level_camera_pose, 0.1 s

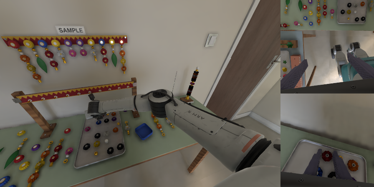R -279 493 472, -28 77 58, 90 0 43, 36. L -323 138 -32, 0 100 0, 90 0 43, 128. Head -26 33. Camera 516, 0 55 83, 100 0 0
R430623368472577558590500543036 L419535242500600500590500543128 E500500

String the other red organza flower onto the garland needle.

R430623368472577558590500543031 E501500
